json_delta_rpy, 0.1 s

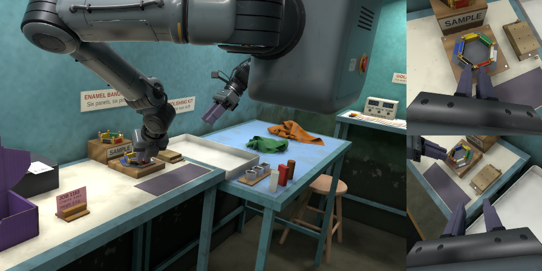R 402 -241 150, 31 58 -75, 82 -57 -10, 35. L 455 27 59, 55 -32 -77, -51 -86 0, 14. Base. Camera -237 770 436, 52 -81 -28, -82 -56 9

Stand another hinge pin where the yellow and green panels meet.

{"right": {"position": {"x": 3.0, "y": 7.9, "z": -7.9}, "rotation": {"roll": -2.5, "pitch": 6.0, "yaw": -4.1}}, "left": {"position": {"x": 0.0, "y": 9.7, "z": 12.8}, "rotation": {"roll": -0.2, "pitch": 0.0, "yaw": -1.2}, "grip": 0.36}}
